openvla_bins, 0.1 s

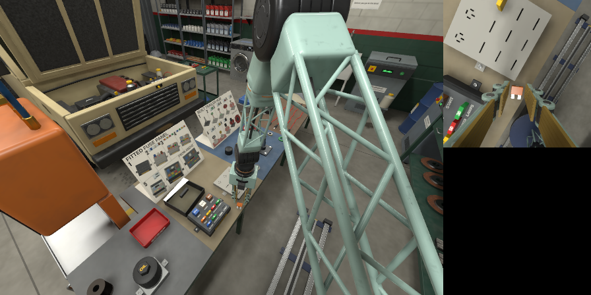R 99 275 931, 0 75 67, 97 17 -19, 37. Camera 871, 0 -75 -67

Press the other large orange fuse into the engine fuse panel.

128 132 131 128 128 128 53
